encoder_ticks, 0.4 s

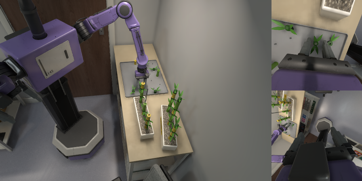R joints 154 68 67 103 -3 -131 101, 401 -292 526, 14 26 -95, -17 -94 -28, 94. L joints 133 39 -10 107 8 -16 99, 453 391 62, 22 -21 -95, -69 -72 0, 40. Torso joints 833. Base. Camera 856 -340 1014, -33 54 -77, 81 59 6
3798,2823,2814,3222,2014,553,3195,94,3562,2491,1930,3263,2142,1863,3173,40,833,0,0,2048

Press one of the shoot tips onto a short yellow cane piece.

3798,2824,2813,3223,2015,552,3195,94,3473,2520,1979,3221,2134,1897,3143,40,833,0,0,2048
